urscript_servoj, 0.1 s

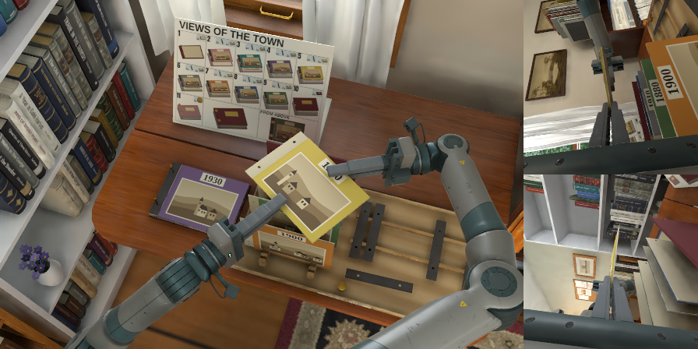R joints 73 86 -84 74 2 92 -11, 501 -498 261, 17 98 0, 0 0 -100, 4. L joints 43 -13 -61 111 15 -50 -69, 474 -366 261, 36 -93 0, 0 0 -100, 4. Torso joints 571. Base. Camera -27 -204 1305, 48 -12 -87, -32 -94 -4
servoj([1.2790, 1.4935, -1.4689, 1.2852, 0.0428, 1.6112, -0.1903]) # right
rq_move(246) # right
servoj([0.7541, -0.2225, -1.0576, 1.9429, 0.2642, -0.8666, -1.2041]) # left
rq_move(246) # left
set_torso([0.571])
set_base([0.000, 0.000, 0.0000])

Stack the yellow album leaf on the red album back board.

servoj([1.2785, 1.4938, -1.4690, 1.2845, 0.0417, 1.6114, -0.1907]) # right
rq_move(203) # right
servoj([0.7530, -0.2225, -1.0575, 1.9427, 0.2626, -0.8632, -1.2044]) # left
rq_move(254) # left
set_base([0.000, 0.000, 0.0001])
